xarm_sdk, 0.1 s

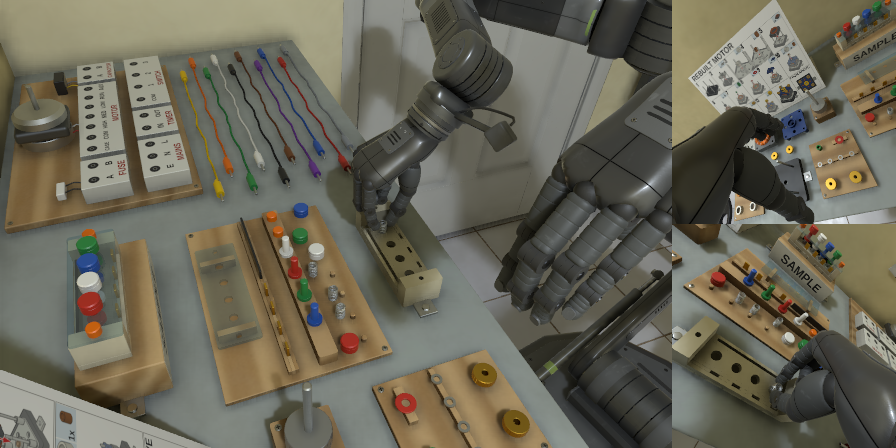R 490 -269 36, 1 0 -100, 98 -17 1, 1, tips 15 34 125, 16 56 126, 6 43 69, -10 41 61, -21 40 56. L 530 12 240, 0 0 -100, -100 0 0, 96, tips 15 12 123, 21 -106 124, 4 -106 125, -13 -107 122, -28 -104 102. Camera 825 158 517, -39 -63 -67, -86 51 2
right.set_servo_cartesian([489.7, -268.6, 35.6, 179.2, 0.1, 80.0])
right.set_gripper_position(10)
right.move_thumb(15.1, 33.7, 124.5)
right.move_index(15.9, 56.2, 125.9)
right.move_middle(6.4, 43.5, 69.3)
right.move_ring(-9.8, 40.9, 61.4)
right.move_little(-21.4, 39.9, 55.8)
left.set_servo_cartesian([530.4, 11.8, 240.3, 179.9, 0.1, -90.0])
left.set_gripper_position(850)
left.move_thumb(15.0, 12.0, 123.1)
left.move_index(21.1, -105.6, 124.2)
left.move_middle(3.9, -106.2, 125.3)
left.move_ring(-12.6, -106.9, 121.5)
left.move_little(-28.2, -104.4, 102.2)

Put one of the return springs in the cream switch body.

right.set_servo_cartesian([488.8, -268.0, 33.6, 177.0, -0.1, 80.0])
right.set_gripper_position(0)
right.move_thumb(15.5, 39.2, 122.6)
right.move_index(16.9, 49.8, 124.0)
right.move_middle(6.4, 43.4, 69.7)
right.move_ring(-9.9, 40.6, 61.9)
right.move_little(-20.8, 39.3, 56.2)
left.set_servo_cartesian([530.6, 11.8, 240.1, 179.9, 0.1, -90.0])
